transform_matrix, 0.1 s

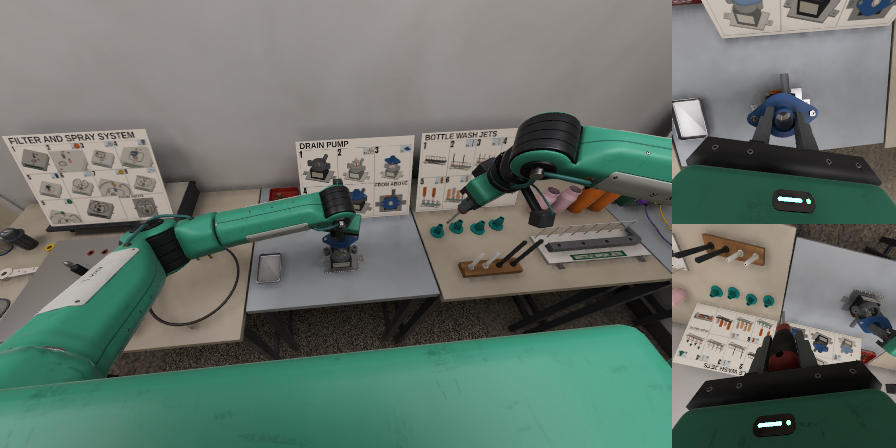R 466 -348 1216, 34 -8 -94, -33 92 -20, 33. L 544 -62 1021, 29 -8 -95, -27 -96 0, 30. Base. Head -5 53. Camera 130 -11 1622, 60 -6 -80, -9 -100 0
right matrix: -0.883 -0.327 0.337 0.466 -0.373 0.925 -0.079 -0.348 -0.286 -0.195 -0.938 1.216; gripper: 0.033
left matrix: 0.918 -0.266 0.294 0.544 -0.253 -0.964 -0.082 -0.062 0.306 0.001 -0.952 1.021; gripper: 0.030
base: 0.000 0.000 0.000
head: -0.094 0.920

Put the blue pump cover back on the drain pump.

right matrix: -0.883 -0.328 0.337 0.466 -0.373 0.924 -0.079 -0.347 -0.285 -0.196 -0.938 1.216; gripper: 0.000
left matrix: 0.917 -0.266 0.296 0.543 -0.252 -0.964 -0.087 -0.064 0.309 0.005 -0.951 0.996; gripper: 0.020
head: -0.097 0.918
